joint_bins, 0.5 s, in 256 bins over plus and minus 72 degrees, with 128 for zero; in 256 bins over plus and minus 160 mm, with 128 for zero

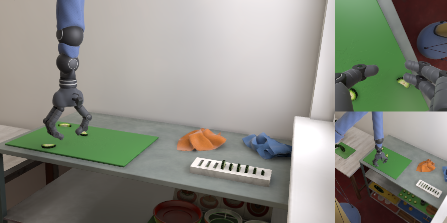R joints -19 127 -68 132 1 -7 4, 174 -685 70, 0 1 -100, -15 99 1, 54, tips 0 -38 163, 15 38 165, -15 38 165. Torso joints 862. Base. Camera -1106 -301 515, 82 -51 -26, -52 -85 5

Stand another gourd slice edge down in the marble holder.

123 121 149 131 113 117 149 90 128 128 128 128 128 128 128 128 128 129 128 128 128
